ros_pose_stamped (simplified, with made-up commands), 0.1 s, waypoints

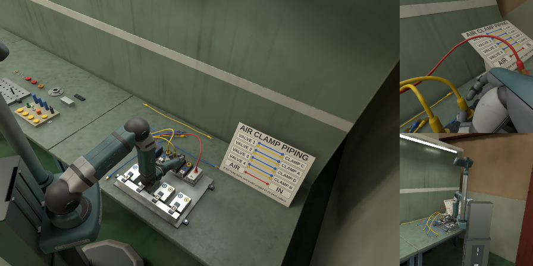R 540 334 76, 35 87 -34, 93 -31 19, 13, tips 18 27 106, 17 67 107, 7 43 74. Base. Camera 300 -563 1156, 27 66 -70, 95 -30 9
pose: {position: {x: 0.5400, y: 0.3341, z: 0.0755}, orientation: {x: -0.629, y: -0.522, z: -0.508, w: 0.272}}
gripper: {position: 0.0126}
thumb: {thumb_x: 0.0180, thumb_y: 0.0273, thumb_z: 0.1062}
index: {index_x: 0.0175, index_y: 0.0667, index_z: 0.1075}
middle: {middle_x: 0.0065, middle_y: 0.0433, middle_z: 0.0737}
base: {forward: 0.0000, left: 0.0000, turn_left: 0.000}

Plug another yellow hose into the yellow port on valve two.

pose: {position: {x: 0.5394, y: 0.3340, z: 0.0738}, orientation: {x: -0.629, y: -0.522, z: -0.507, w: 0.273}}
gripper: {position: 0.0133}
thumb: {thumb_x: 0.0154, thumb_y: 0.0274, thumb_z: 0.1062}
index: {index_x: 0.0175, index_y: 0.0666, index_z: 0.1074}
middle: {middle_x: 0.0065, middle_y: 0.0435, middle_z: 0.0735}
